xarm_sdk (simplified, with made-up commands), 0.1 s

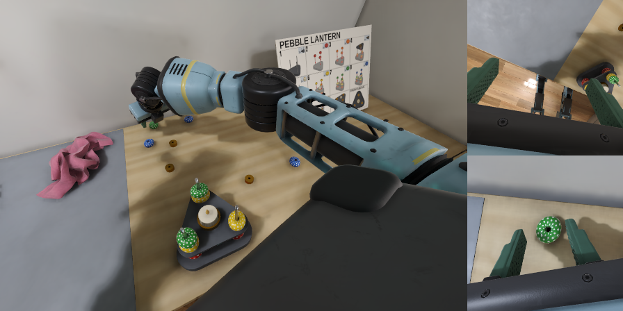R 798 -136 38, 57 5 -82, 10 -99 0, 50. L 515 185 388, 0 0 -100, 0 -100 0, 110. Base. Head -38 48. Camera 205 -48 432, 53 -41 -75, -61 -79 0
right.set_servo_cartesian([798.1, -136.5, 37.8, 179.7, -34.6, 6.1])
right.set_gripper_position(389)
left.set_servo_cartesian([515.3, 185.5, 387.5, 179.9, -0.1, 0.1])
left.set_gripper_position(850)
base.move(0.0, 0.0, 0.0)
head.move(-37.9, 48.2)

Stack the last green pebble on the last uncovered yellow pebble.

right.set_servo_cartesian([802.5, -138.4, 20.5, 179.3, -35.0, 4.9])
left.set_servo_cartesian([515.1, 185.3, 387.6, 179.9, -0.1, 0.1])
base.move(-0.1, 0.0, 0.0)
